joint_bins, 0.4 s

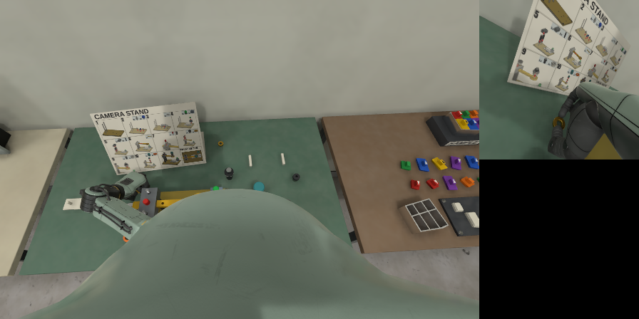R joints -58 23 60 -38 -81 90, 478 413 28, 0 0 -100, 90 -44 0, 10, tips 22 34 129, 24 75 131, 8 53 78, -13 50 70. Torso joints 840. Base. Camera 96 -3 942, 49 -3 -87, -6 -100 0

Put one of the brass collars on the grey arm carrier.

135 102 200 140 126 53 0 128 128 128 128 128 128 128 129 127 128 129 127 128 128 128 128
